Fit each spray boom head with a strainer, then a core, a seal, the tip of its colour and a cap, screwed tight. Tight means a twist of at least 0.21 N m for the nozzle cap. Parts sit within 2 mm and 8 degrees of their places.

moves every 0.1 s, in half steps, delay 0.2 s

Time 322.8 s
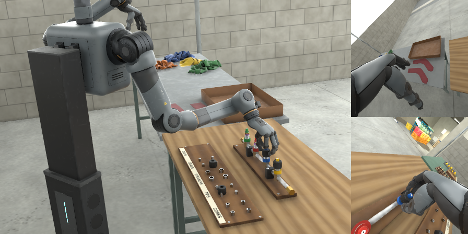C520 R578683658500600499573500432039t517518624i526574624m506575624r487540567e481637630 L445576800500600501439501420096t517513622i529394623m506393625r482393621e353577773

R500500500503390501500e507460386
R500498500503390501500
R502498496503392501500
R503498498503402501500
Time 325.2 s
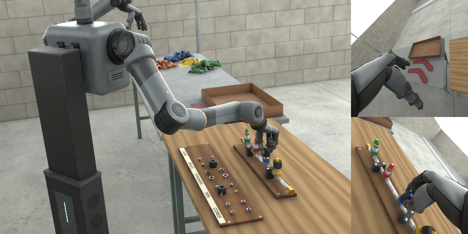C520 R577683658500600500582500557021t516528623i525566624m506566624r487540560e486621592 L445575800500600501439501420096t517513622i529394623m506393625r482393621e353576773

R502502499497612499500r500501499e487546616
R502502499497600499500
R502502499498582501500
R499500496498572501500t507533486r500501499 L502498496
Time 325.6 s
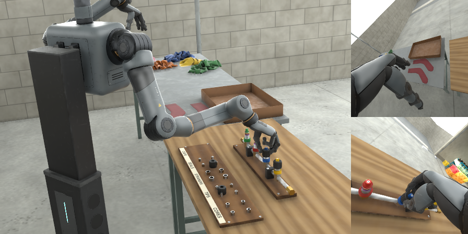C520 R578683658500600500598500478022t516528623i525566624m506566624r487540558e477636614 L445576800500600501439501420096t517513622i529394623m506393625r482393621e353576773

R498500494498570501500
R498500494500568500500t511533486m500482492r500501499e536490555
R498500494500568500500
R498500494498568501500
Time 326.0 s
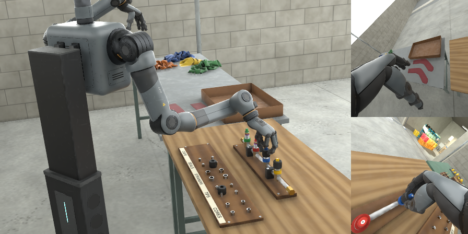C520 R578683658500600500570500428021t512528623i525565624m506566624r487542557e481637632 L445575800500600501440501420096t517513622i529394623m506393625r482393621e353576773

R499500496498568501500
R499498496500570500500t513534486m500484493r500501500
R499498496501570502500
R498498497501570502500t516535486i499487495
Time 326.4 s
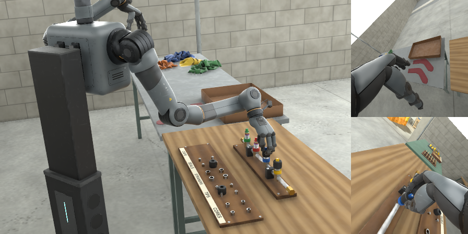C520 R579683658500600500527500404021t511528623i525564624m506566624r486542557e490633645 L445576800500600501440501420096t517513622i529394623m506393625r482393621e353576773

R497498495500570500500t515534487
R496498498498552501500t508517496i499494498m500492497 L494498499
R494498499499526503500t499500500i500501500m500499500
R491498501t495499500i500503501m500500499 L494500499
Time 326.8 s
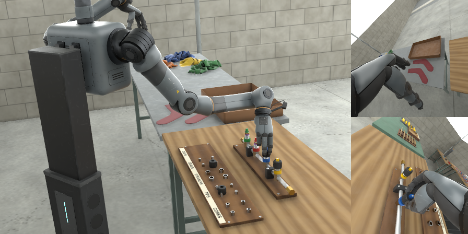C520 R579683657501600500476500403021t510527623i525562624m506567624r486543557e500625655 L445576800500600501439501420096t517513622i529394623m506393625r482393621e353576773

Rt497498500i500504501m500501500
Rt498499499i500503500
Rt499498499i500503500m500503500
Rt502493499i501510500m500507500r500498504
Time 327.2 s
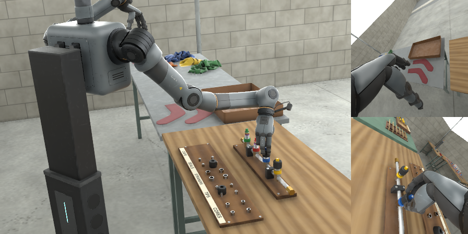C520 R579683657500600500465500406026t511524624i525565624m506568624r486543557e503623657 L445576800500600501439501420096t517513622i529394623m506393625r482393621e353576773

Rt505494500i501511500m500506500r500499505
Rt505496500i501507500r500499505
Rt504500501i500501500m500501500r500499506
hold
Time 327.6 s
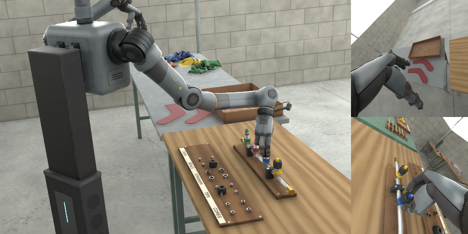C520 R579683657499600500465500406038t512519623i526573624m506574624r487542560e503623657 L445576800500600501439501420096t517513622i529394623m506393625r482393621e353576773

Rr500499504
Rt501501500
hold
hold
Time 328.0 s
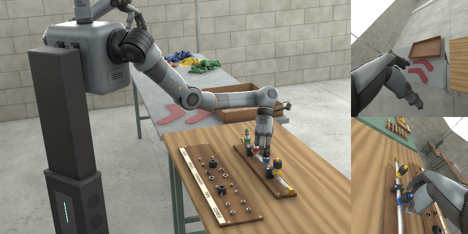C520 R578683657500600500465500406039t516519624i526575624m506575624r487540566e503623657 L445576800500600501439501420096t517513622i529394623m506393625r482393621e353576773

R500500500500476500500
R500500500500442500500i500501500
R497500499500442500500t500505500i500496500m500495500
R496498501500472500500
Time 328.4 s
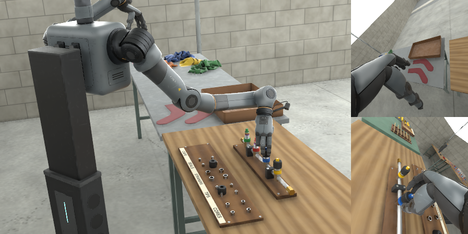C520 R579683658499600500478500402039t517519623i526574624m506575624r487540566e501624656 L445576800500600501439501420096t517513622i529394623m506393625r482393621e353576773

Rm500495500
Rt500504500i500496500m500495500
Rt500501500m500495500
Rt500499500i500497500m500495500
